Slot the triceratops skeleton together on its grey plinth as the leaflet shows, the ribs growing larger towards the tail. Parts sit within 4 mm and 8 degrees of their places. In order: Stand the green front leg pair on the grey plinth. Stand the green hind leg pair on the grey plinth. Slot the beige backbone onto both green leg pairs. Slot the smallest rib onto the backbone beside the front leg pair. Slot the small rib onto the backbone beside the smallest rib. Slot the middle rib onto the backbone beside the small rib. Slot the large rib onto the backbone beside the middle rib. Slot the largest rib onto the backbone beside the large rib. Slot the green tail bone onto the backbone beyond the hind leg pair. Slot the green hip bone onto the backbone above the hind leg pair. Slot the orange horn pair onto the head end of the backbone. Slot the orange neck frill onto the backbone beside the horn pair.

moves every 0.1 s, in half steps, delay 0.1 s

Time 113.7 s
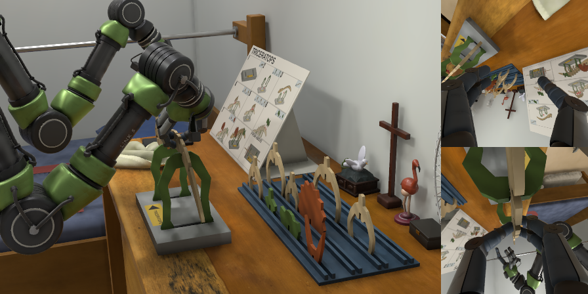C519 R472601562470576558407489465000t500492643i512509645m488509645e412612496 L467598641534586461546520586079t500549645i512452647m488453647e390608613

R500506496
R500506496498500501500
R500506496497500499500
R498506496497500499500
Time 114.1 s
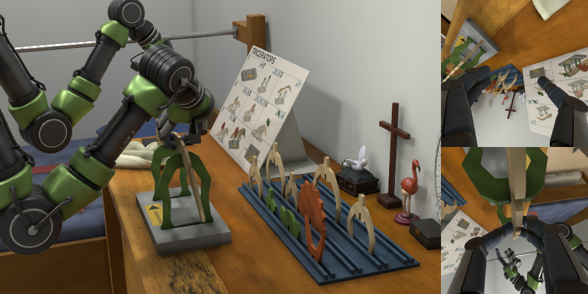C519 R472602562469576557407489465000t500492643i512509645m488509645e412612495 L467598641534586461546520586079t500549645i512452647m488453647e390608613

R498506496496500497500
R499510498496500500500
R499510498496500500500
R498508501t500517492m500481490
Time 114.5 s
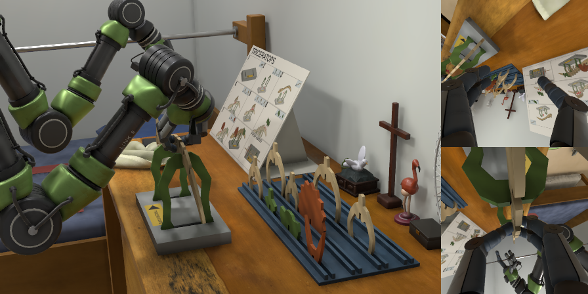C519 R472603562470578555407488466000t500492643i512509645m488509645e412612496 L467598641534586461546520586079t500549645i512452647m488453647e390608613

R497508499496500497500
R498510501
R499510498497500499500
R499508498
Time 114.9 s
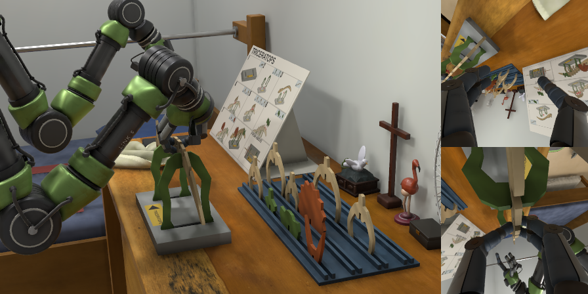C519 R472605562470579554407489466000t500492643i512509645m488509645e411612496 L467598641534586461546520586079t500549645i512452647m488453647e390608613

hold
R499502498
hold
R499500498
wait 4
Rt500509496i500491496m500490495
Rt500501500i500499500m500499500
Rt500499500i500501500m500501500
Rt500498500i500502500m500502500
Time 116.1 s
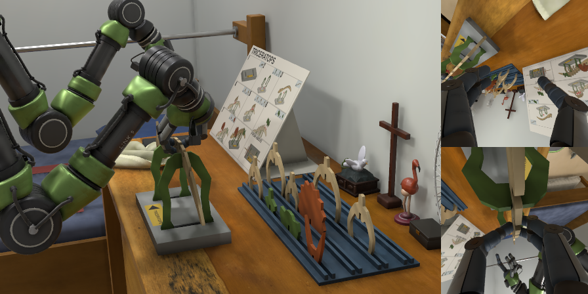C519 R472605562470579554407488466003t500491643i512510646m488511646e411612496 L467598641534586461546520586079t500549645i512452647m488453647e390608613

Rt500498500
hold
R497492499
R497476499
R497460499t500501500
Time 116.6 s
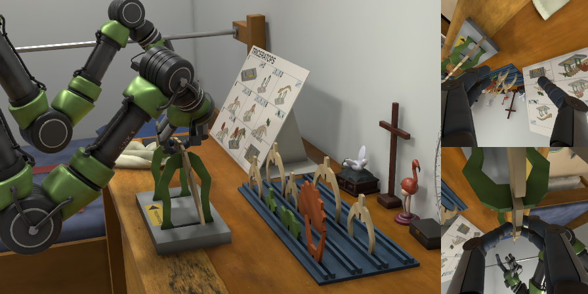C519 R472605562470579554407488466006t500489643i512512646m488512646e411612496 L467598641534586461546520586079t500549645i512452647m488453647e390608613

R499448498t500499500i500502500m500502500
R507442501494498501500t500496500i500504500m500504500
R523438507485494501500m500504500
R551452518468492502500t500495502i500504501m500504501
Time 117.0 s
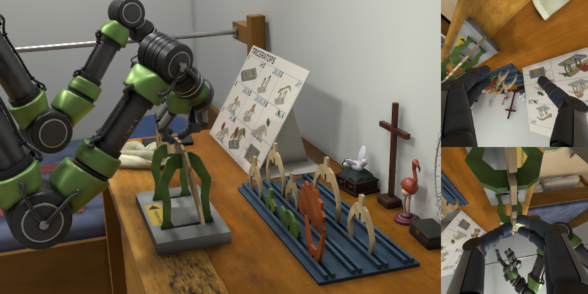C519 R473596562470580552407487466010t500487643i512514646m488514646e420609501 L467598641534586461546520586079t500549645i512452647m488453647e390608613

R585482533450490502500t500496502
R607514542435492498500i500502501m500502501
R615540545426496494500t500498500
R612554539425498487500i500501500m500501500
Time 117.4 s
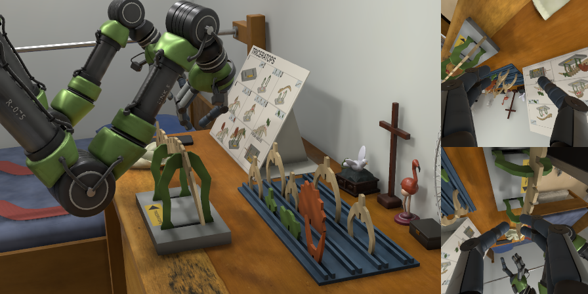C519 R487594567467591525409477466018t500482645i512517647m488517647e438597516 L467598641534586461546520586079t500549645i512452647m488453647e390608613

R606562531426500480500t500499500
R603562521427498473500
R600560514428496466500
R599556508434494459500
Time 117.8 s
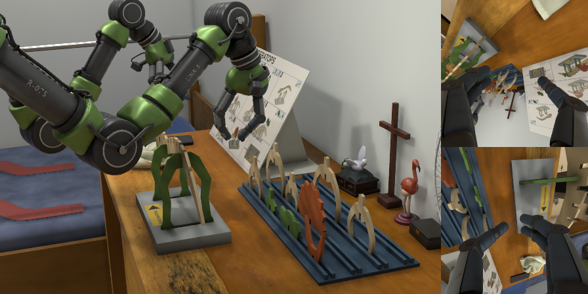C519 R506605572477596484406474477019t500481645i512518647m488518647e444586530 L467598642534586461546520586079t500549645i512452647m488453647e390608613

R598552506438490454500
R594548506449486454500
R584544508459484457500
R565544506474486464500
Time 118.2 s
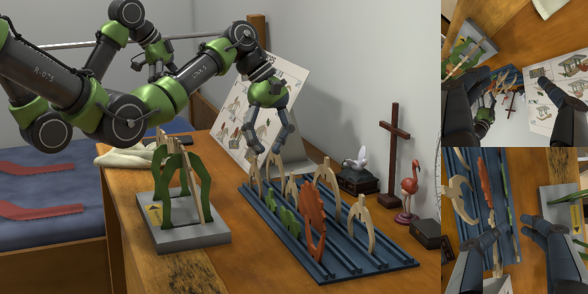C519 R521612573498589454403486479020t500481645i512518647m488518647e444580537 L467598642534586461546520586079t500549645i512452647m488453647e390608613

R545544505483488475500
R525536501
R511522499498496492500
hold
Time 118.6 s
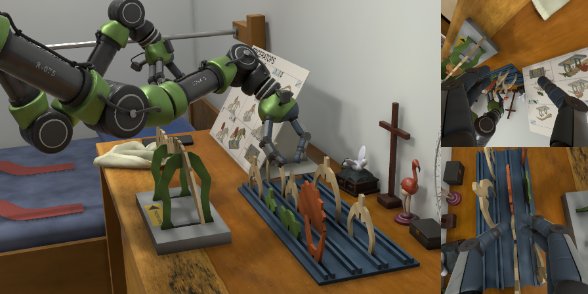C519 R531619574515581443404499473020t500481645i512518647m488518647e445578540 L467598641534586461546520586079t500549645i512452647m488453647e390608613

hold
hold
hold
hold
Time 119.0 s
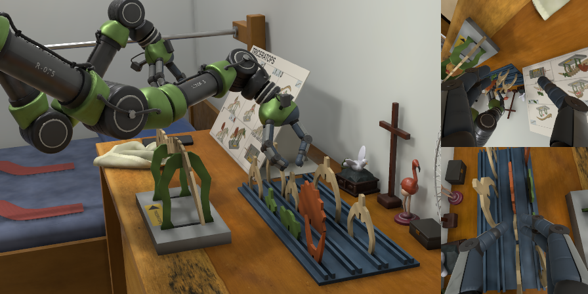C519 R531620574516581443404501473020t500481645i512518647m488518647e444578539 L467598642534586461546520586079t500549645i512452647m488453647e390608613

hold
hold
hold
R500500496
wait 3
R498510496
R497522495t500503500i500497500m500497500
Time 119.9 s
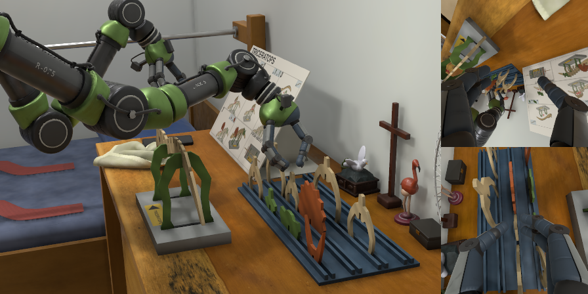C519 R532620574516581443404501473020t500481645i512518647m488518647e444578539 L467598642534586461546520586079t500549645i512452647m488453647e390608613

R497532495t500504499i500497499m500497499
R497536495t500502500i500497500m500497500
R498534496500498500500t500504499i500496499m500496499
R496532497t500511496i500491497m500491497
